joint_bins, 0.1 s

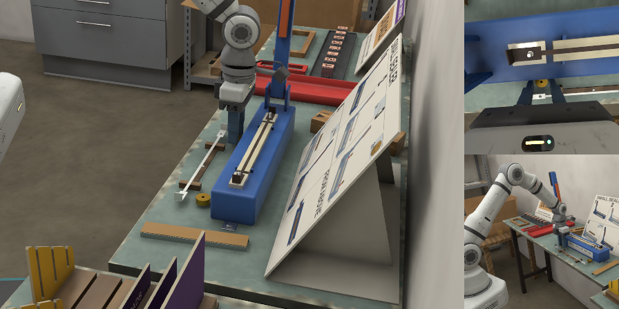R joints 6 42 93 0 45 14, 638 -56 23, -1 1 -100, -34 -94 0, 33. Torso joints 443. Base. Camera 506 -1198 592, 10 88 -47, 100 -9 4

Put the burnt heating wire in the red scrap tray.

128 126 128 128 131 128 92 128 128 128 128
